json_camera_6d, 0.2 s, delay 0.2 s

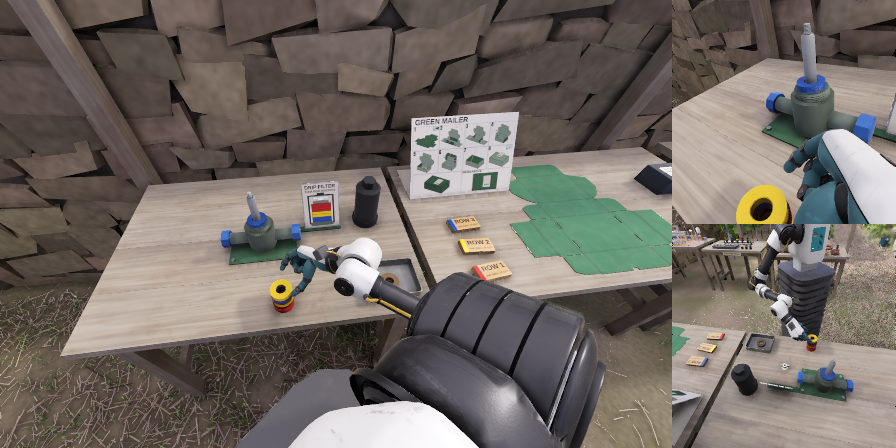R -122 142 708, -63 72 30, -46 -66 59, 47, tips 16 5 124, 15 89 126, 6 43 74, -10 40 66, -21 39 60. Head -45 47. Camera 737, 0 -67 -74
{"arm": {"position": [-0.122, 0.142, 0.708], "rotation": [-0.624, -0.234, -0.745, -0.464, -0.657, 0.595], "gripper": 0.047, "thumb": [0.016, 0.005, 0.124], "index": [0.015, 0.089, 0.126], "middle": [0.006, 0.043, 0.074], "ring": [-0.010, 0.040, 0.066], "little": [-0.021, 0.039, 0.060]}, "head": [-0.791, 0.826]}

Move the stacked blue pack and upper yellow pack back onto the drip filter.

{"arm": {"position": [-0.132, 0.167, 0.727], "rotation": [-0.624, -0.234, -0.746, -0.464, -0.657, 0.594], "gripper": 0.046, "thumb": [0.016, 0.005, 0.124], "index": [0.015, 0.089, 0.126], "middle": [0.006, 0.043, 0.074], "ring": [-0.010, 0.040, 0.066], "little": [-0.021, 0.039, 0.060]}, "head": [-0.789, 0.826]}
